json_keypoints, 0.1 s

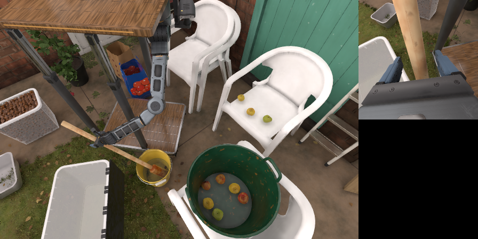R -128 -448 574, -79 13 -60, 10 99 7, 80. Camera 645 -950 1765, -16 53 -83, 98 19 -6
{"arm": {"points": [-33.3, -463.0, 646.1, -133.3, -497.2, 570.3, -122.8, -398.1, 577.7]}}

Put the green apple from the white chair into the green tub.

{"arm": {"points": [-33.3, -463.1, 646.2, -133.3, -497.2, 570.4, -122.7, -398.1, 577.8]}}
